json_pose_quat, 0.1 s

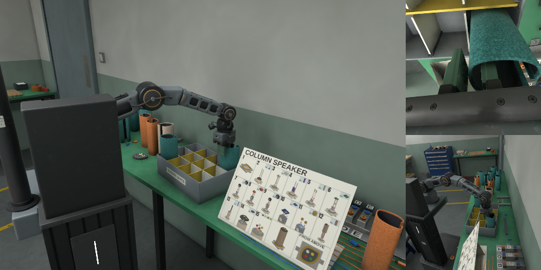R -38 -611 184, 0 0 -100, 23 -97 0, 20. Base. Camera -964 79 707, 79 -49 -36, -52 -85 2
{"arm": {"position": [-0.038, -0.611, 0.184], "rotation": [0.001, -0.993, -0.117, -0.001], "gripper": 0.020}, "base": [0.000, 0.000, 0.000]}

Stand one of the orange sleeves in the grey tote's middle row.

{"arm": {"position": [-0.038, -0.611, 0.194]}}
